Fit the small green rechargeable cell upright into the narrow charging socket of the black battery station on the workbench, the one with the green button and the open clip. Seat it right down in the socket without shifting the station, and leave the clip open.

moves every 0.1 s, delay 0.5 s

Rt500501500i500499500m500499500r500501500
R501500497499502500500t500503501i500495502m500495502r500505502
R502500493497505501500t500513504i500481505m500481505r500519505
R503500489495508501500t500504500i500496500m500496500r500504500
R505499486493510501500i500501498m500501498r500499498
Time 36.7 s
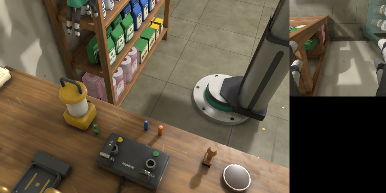C551 R439663478500600500459500409126t518426647i518574647m482574647r482426647e462602488

R506499482492513502500t500498498i500505497m500505497r500495497
R507498480491515502500t500502499i500500498m500500498r500500498
R508497479490515502500t500504499i500497499m500497499r500503499
R508496478490515502500t500505499i500497499m500497499r500503499
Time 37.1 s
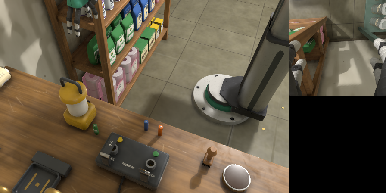C551 R439663476499600497455497411113t518434649i518563650m482563650r482437650e463602488

R509495477490515502500t500504500i500496500m500496500r500504500
R509495477490515502500t500503500i500495500m500495500r500505500
R509494476490515502500t500502500i500495500m500495500r500505500
R510493476490515503500t500503500i500495500m500495500r500505500
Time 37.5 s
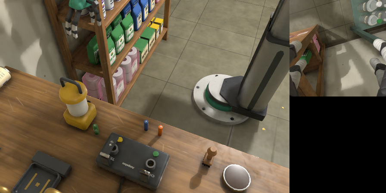C551 R442663467495599485438485423115t518434647i518565647m482565647r482435647e467602487

R510493476490515503500i500495500m500495500r500505500
R511492475490515502500t500504500i500495500m500495500r500505500
R511492475490515502500t500508500i500495500m500495500r500505500
R511491475490515502500t500504500i500495500m500495500r500505500
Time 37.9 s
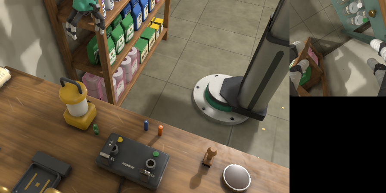C551 R446660457486595472422472443105t518439647i518560647m482560647r482440647e475602485

R511490474490515502500t500508500i500495500m500495500r500505500
R511490473490515502500t500502500i500495500m500495500r500505500
R512490473490515502500t500508500i500495500m500495500r500505500
R511490473490515502500t500502500i500495500m500495500r500505500
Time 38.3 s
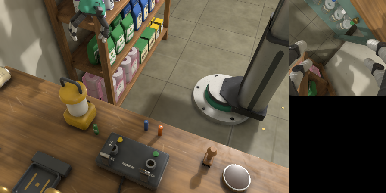C551 R450657445475590463413463468095t518443647i518554646m482554646r482446646e486602481

R511489473491515503500t500507500i500495500m500495500r500505500
R512489473491516503500t500502500i500495500m500495500r500505500
R512489472490516502500t500507500i500495500m500495500r500505500
R511489471490515502500t500504500i500495500m500495500r500505500
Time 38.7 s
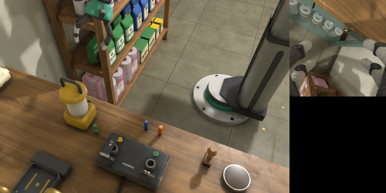C551 R454653433463582457410457496082t518450647i518548646m482548646r482452646e497602474

R511489471490515502500t500505500i500495500m500495500r500505500
R511488472490515502500t500505500i500495500m500495500r500505500
R511489471490515502500t500505500i500495500m500495500r500505500
R510489470490515502500t500505500i500495500m500495500r500505500
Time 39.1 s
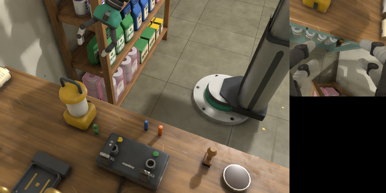C551 R459648421450575456414455524070t518456647i518543646m482543646r482457646e509602464

R510489471490516502500t500505500i500495500m500495500r500505500
R509489471490516502500t500505500i500495500m500495500r500505500
R508489470490516502500t500505500i500495500m500495500r500505500
R508490470490516502500t500505500i500495500m500495500r500505500
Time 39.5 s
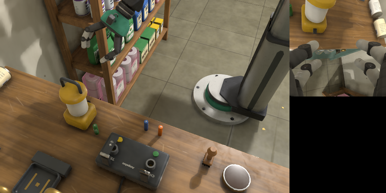C551 R463642408437566459424458549058t518463647i518537646m482537646r482463646e519602452

R508490471490515502500t500505500i500495500m500495500r500505500
R506491471491515502500t500504499i500494499m500494499r500506499
R504491471491516502500t500514496i500480494m500480494r500520494
R504492470490516502500t500504499i500494499m500494499r500506499
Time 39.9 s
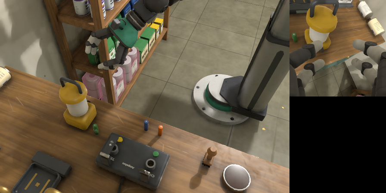C551 R467638395426558466440465572046t518469647i518531647m482531647r482469647e528602437

R503492471490515502500t500497501i500504501m500504501r500496501
R500493472490515502500i500510503m500510503r500490503
R499494474491514502500
R498495478492513502500
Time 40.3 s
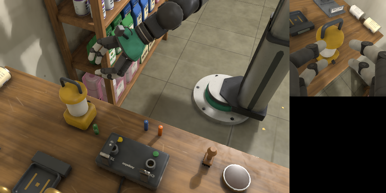C551 R470633382417551477460476588033t518475646i518525646m482525646r482475646e535602419

R498496482493511502500
R498497485495508501500
R498498489496506501500
R498499493498504501500
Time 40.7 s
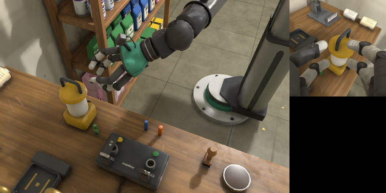C551 R470630369412546489483489598032t518476646i518524646m482524646r482476646e538602399

R499500496499502500500
hold
R500500500
hold
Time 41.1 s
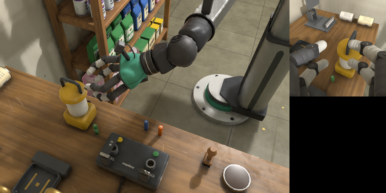C551 R469629362410543499498498600034t518475646i518525646m482525646r482475646e538602385

hold
R500502500
R500506500e500506500
R500512500e500512500
R500519500e500517500
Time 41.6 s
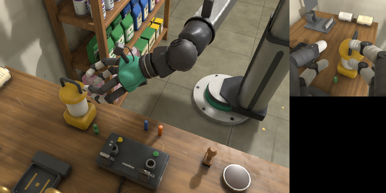C551 R469628361410543501501500600034t518475646i518525646m482525646r482475646e537602382

R500524500e499521499
R500528500e498522499
R500527500e498521499
R500525500e499521499
R500524500e500521499
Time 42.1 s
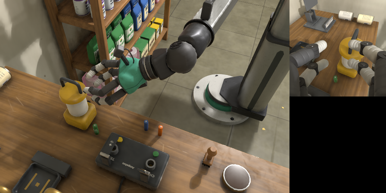C551 R469631361410543501501500600034t518475646i518525646m482525646r482475646e537605382

R500524500e500521499
R500523500e500521499
R500524500e500521499
R500524500e500521499
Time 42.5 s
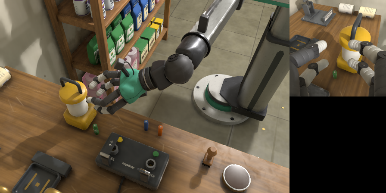C551 R469642361411545501501500600034t518475646i518525646m482525646r482475646e537615382

R500524500e499521499
R500524500e500521499
R500523500e500521499
R500521500e501521499
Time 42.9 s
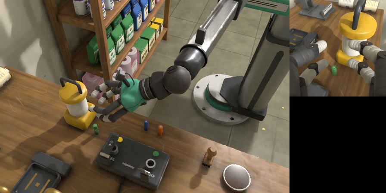C551 R469652361410545501501500600034t518475646i518525646m482525646r482475646e537625382

R500516500e501519499
R500509500e501511499
hold
hold
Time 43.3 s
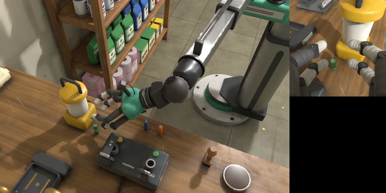C551 R469662361410545501501500600034t518475646i518525646m482525646r482475646e537635382

hold
hold
R497501498
R494502496500500499500
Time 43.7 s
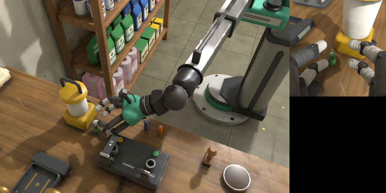C551 R469669361410543501501500600034t518475646i518525646m482525646r482475646e537642382

R492504495500500498500
R491505495500500497500
R491505495500501497500
R492504496
R494503498500500498500t500505499i500493498m500493498r500507498
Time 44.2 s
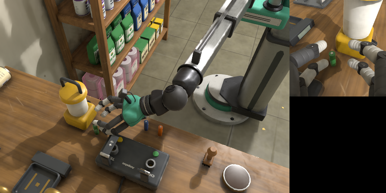C551 R468669360410543501501500600034t518475646i518525646m482525646r482475646e537642381

R496502499t500503500i500497500m500497500r500503500
R497501500t500506499i500491498m500491498r500509498
R498501500t500515494i500479492m500479492r500521492
Rt500503499i500496499m500496499r500504499
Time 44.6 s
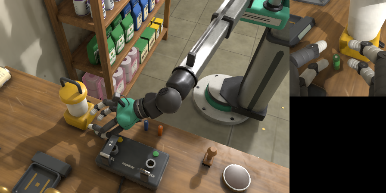C551 R465671358412547501502500600034t518475646i518525646m482525646r482475646e532642379

Rt500495502i500508503m500508503r500492503
Ri500513505m500511504r500489504
Rt500495502m500507503r500493503
Rm500502501r500498501
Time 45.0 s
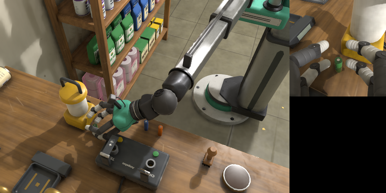C551 R463672358412548501502500600025t518479646i518520646m482520646r482480646e530642378

hold
Rt500501500m500498499r500502499
Rt500505500i500496500m500494499r500506499
Rm500494500r500506500
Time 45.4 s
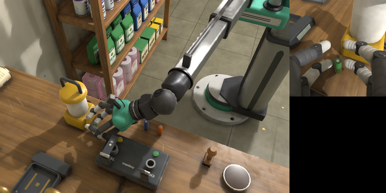C551 R462672358412548501501500600022t518480646i518519646m482520646r482480646e529642378

Rt500505500i500496500
Rt500505500i500496500m500495500r500505500
Rt500505500i500496500m500495500r500505500
Rt500505500i500496500m500495500r500505500
Rt500505500i500495500m500495500r500505500
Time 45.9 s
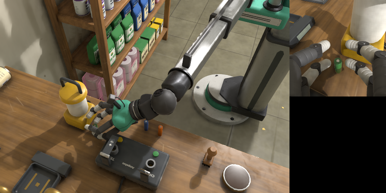C551 R462672358412548501502500600022t518482646i518520646m482519646r482481646e530642378

Rt500505500i500496500m500500499r500500499
Rt500505500i500495500m500500499r500500499
Rt500504500i500495500
Ri500495500
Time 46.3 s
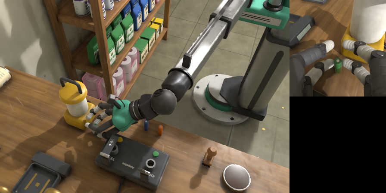C551 R462672358412548501501500600011t518488646i518515646m482514647r482486647e530642378

Ri500495500
Rt500503498i500496498m500495498r500505498
Rt500504498i500495497m500494498r500506498
Ri500496497
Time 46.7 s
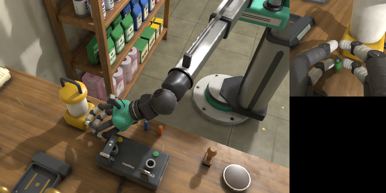C551 R462672358412548501501500600000t518494646i518510647m482514647r482486647e530642378

Ri500495498
R500498500
R500491500i500495498e500491500
R500482500e501483500
R500475500e501479500
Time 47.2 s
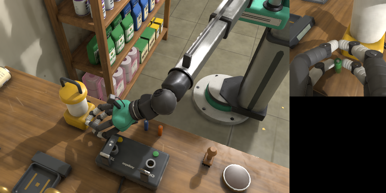C551 R462672358412548501502500600000t518495646i518508647m482513646r482487646e529642378

R500473500e502478500
R500474500i500496498e502479500
R500476500e501479500
R500481500500500498500e499479500
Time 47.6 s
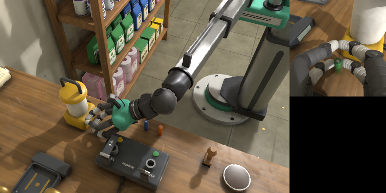C551 R462670357412548501502500600000t518495646i518508646m482513646r482487646e530641378

R500490500e498486500
hold
hold
hold
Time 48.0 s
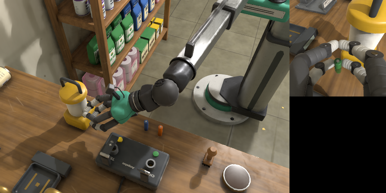C551 R462660357412547501502500600000t518495646i518508646m482513646r482487646e530631378

Rt500502498
hold
R501500500
R504500500500497500500t500503499
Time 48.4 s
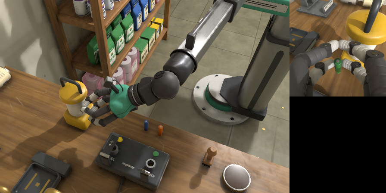C551 R462654357413549501502500600000t518495646i518508646m482513646r482487646e529625378

R508500500500494500500
R512499500500490500500
R516500498500487500500
R520500497500484500500t500502499
R523500496500482500500
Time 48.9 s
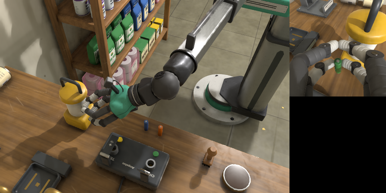C551 R463655357413548501501500600000t518495646i518508646m482513646r482487646e530625378

R523500495500482500500
R523500494500482500500
R524500492500482500500
R524500491500482500500
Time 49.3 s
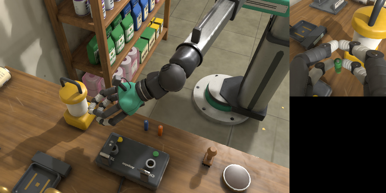C551 R469655356414548486484500599000t518495646i518508646m482513646r482487646e534625385

R525501488500481499500i500497498
R525501485499481499500
R526500480499482500500i500497499
R527500475500483500500
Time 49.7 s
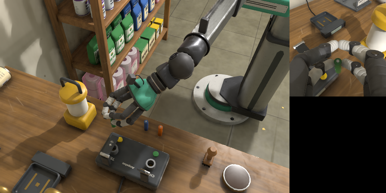C551 R480655353421548463458499591000t518495646i518508646m482513646r482487646e541625396

R526500471500485500500
R524500468500487500500
R519501469500491500500
R513500472500495500500
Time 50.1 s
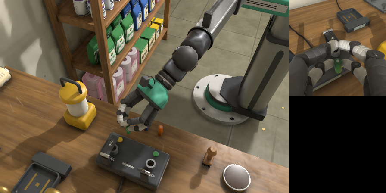C551 R491655346434548442434500575000t518495646i518508646m482513646r482487646e545625403

R508500479500497500500
R505500486
R503500492
R502500495
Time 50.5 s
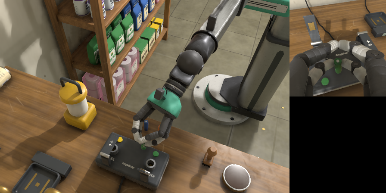C551 R503655332448548430420500559000t518495646i518508646m482513646r482487646e547625398

hold
hold
hold
R500500501t500503499
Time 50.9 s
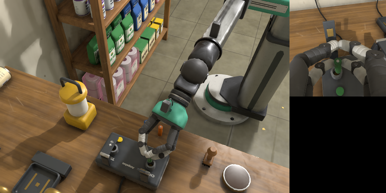C551 R506655324450548428418500557000t518495646i518508646m482513646r482487646e549625391

R501500501
R501500501
hold
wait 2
R500505500e500505500
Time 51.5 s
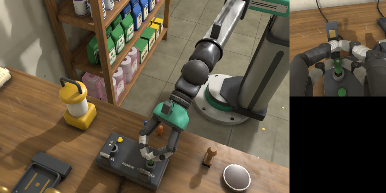C551 R506655323450548428417500556000t518495646i518508646m482513646r482487646e549625389

R500513500e500513500
R500518500e500518500
R500517500t500502499e500517500
R500512500e500512500
hold
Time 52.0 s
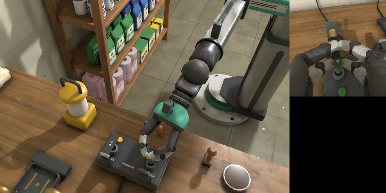C551 R507655323450548428417500556000t518495646i518508646m482513646r482487646e549625390

R500500500
hold
hold
hold
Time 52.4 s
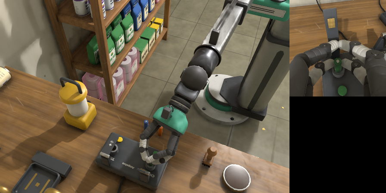C551 R507661323450548428417500556000t518495646i518508646m482513646r482487646e549631390

Rt500498500i500500499m500498499r500503499
Rt500490501i500508500m500503500r500497500
Rt500484500i500513500m500508500r500493500
Rt500486500i500512501m500508500r500492500
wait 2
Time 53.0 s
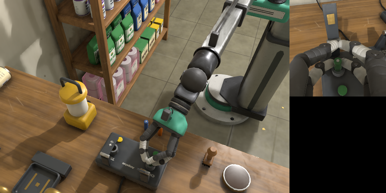C551 R507662323450548428417500556000t518495646i518508646m482513646r482487646e549633390

Rt500500501i500501500m500501500r500499500
Rt500497500i500504500m500503500r500497500
R502499503499500500500r500497500
R505497507m500503500r500497500
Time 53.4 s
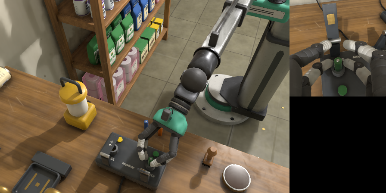C551 R507662323450548428417500556022t518481646i518518646m482519646r482482646e549633390

R509494513498500501500t500497500i500503500m500503500r500496500
R512493518497500503500t500497500i500504500m500504500r500496500
R516492524496500503500t500496500i500504500m500504500r500496500
R519491529495500503500i500503500m500504500r500497500
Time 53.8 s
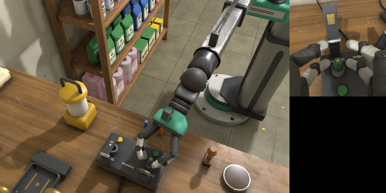C551 R507662324450548428417500556030t518477647i518523647m482523646r482478647e549633390

R521492532496500503500t500496500i500504500m500504500r500496500
R521493531497500502500m500504500r500496500
R519495527498500501500t500496500i500504500m500504500r500496500
R516497524t500497500i500504500m500503500r500496500
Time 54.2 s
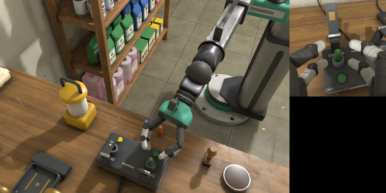C551 R511660330449544426418500557038t518473646i518527647m482527646r482473647e553632396

R511499518t500496500i500504500m500504500r500496500
R507500512i500503500
R503501505
R501500501
